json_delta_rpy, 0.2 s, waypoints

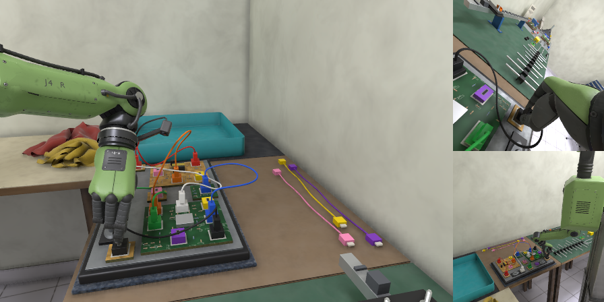R 212 -374 74, -11 11 -99, -70 -72 0, 5, tips 18 33 123, 16 61 125, 7 45 63, -10 43 56. Base. Camera -46 -767 359, 78 53 -32, 56 -83 -1

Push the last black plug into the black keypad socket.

{"arm": {"position": {"x": -3.6, "y": -1.1, "z": -9.0}, "rotation": {"roll": 1.1, "pitch": 2.4, "yaw": 0.5}, "grip": 0.00, "thumb": {"thumb_x": 2.5, "thumb_y": 34.9, "thumb_z": -17.0}, "index": {"index_x": 7.0, "index_y": -34.1, "index_z": -17.2}, "middle": {"middle_x": -0.1, "middle_y": -0.4, "middle_z": 0.0}, "ring": {"ring_x": 0.1, "ring_y": -0.6, "ring_z": -0.4}}, "base": {"forward": 0.1, "left": 0.0, "turn_left": 0.0}}
